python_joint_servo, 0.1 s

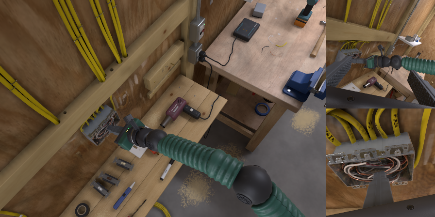R joints -7 49 8 68 19 8 152, 807 -18 1192, 80 28 -54, 33 -94 0, 0. L joints 39 7 -1 110 82 89 77, 497 230 1419, 61 -78 -13, -75 -62 23, 110. Torso joints 759. Camera 343 60 2088, 38 -28 -88, -67 -74 -6
right.servo_j([-0.116, 0.851, 0.147, 1.180, 0.329, 0.131, 2.653])
right.gripper.move(0.000)
left.servo_j([0.685, 0.125, -0.025, 1.915, 1.430, 1.557, 1.338])
left.gripper.move(0.110)
torso.move(0.759)

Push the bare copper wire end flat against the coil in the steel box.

right.servo_j([-0.111, 0.851, 0.156, 1.183, 0.329, 0.128, 2.647])
left.servo_j([0.684, 0.131, -0.024, 1.909, 1.431, 1.556, 1.339])
